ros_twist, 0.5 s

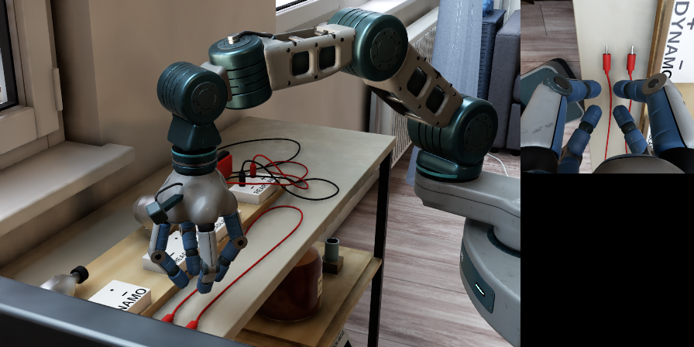R 601 174 78, 0 0 -100, 34 -94 0, 30, tips 0 -24 157, 24 0 157, 0 24 158, -24 0 157. Base. Camera 517 1042 576, 0 -93 -37, -100 0 0

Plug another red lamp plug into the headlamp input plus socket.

twist: {linear: {x: 0.007, y: 0.019, z: -0.056}, angular: {x: 0.00, y: 0.00, z: -0.01}}
gripper: {position: 0.029}
thumb: {thumb_x: 0.000, thumb_y: 0.000, thumb_z: 0.000}
index: {index_x: 0.000, index_y: 0.000, index_z: 0.000}
middle: {middle_x: 0.000, middle_y: 0.000, middle_z: 0.000}
ring: {ring_x: 0.000, ring_y: 0.000, ring_z: 0.000}
cmd_vel: {linear: {x: 0.000, y: 0.000}, angular: {z: 0.000}}
